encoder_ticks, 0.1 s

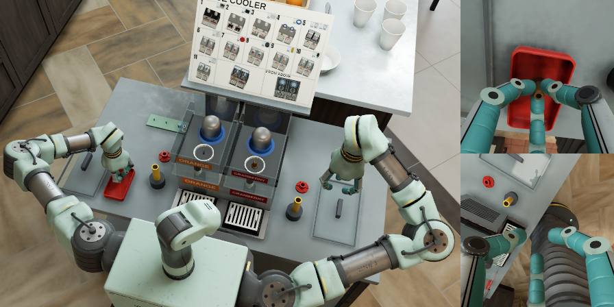R joints 113 61 -81 112 -127 146 -2, 393 -326 406, 0 -1 -100, -100 0 0, 31, tips 0 -23 147, 20 12 147, -21 12 147. L joints 77 61 -103 99 -123 78 -31, 447 380 38, 0 0 -100, 65 -76 0, 8, tips 0 13 146, 9 -6 147, -11 -6 146. Torso joints 383. Base. Camera -300 -156 1512, 54 10 -84, 25 -97 4
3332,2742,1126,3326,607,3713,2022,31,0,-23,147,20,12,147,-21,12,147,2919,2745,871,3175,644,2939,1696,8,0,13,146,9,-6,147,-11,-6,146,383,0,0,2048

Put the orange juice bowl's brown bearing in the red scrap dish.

3332,2742,1126,3326,607,3713,2022,31,0,-23,147,20,11,147,-20,12,147,2904,2739,871,3166,641,2923,1703,0,0,5,143,-1,-1,142,-1,0,141,383,0,0,2048
